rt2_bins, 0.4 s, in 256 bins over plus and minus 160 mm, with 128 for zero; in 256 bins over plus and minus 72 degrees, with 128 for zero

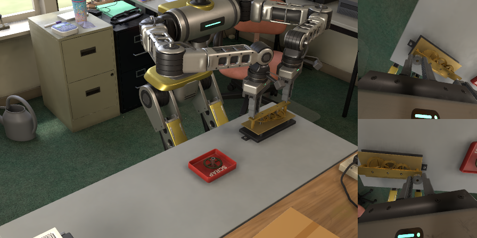R 421 -81 882, 0 0 -100, 31 -95 0, 25. L 420 87 883, 0 0 -100, 34 -94 0, 23. Base. Camera 1232 -1039 1634, -66 52 -54, 62 79 0

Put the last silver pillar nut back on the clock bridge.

0 128 128 126 128 128 128 255 128 128 125 127 127 128 255 128 128 128
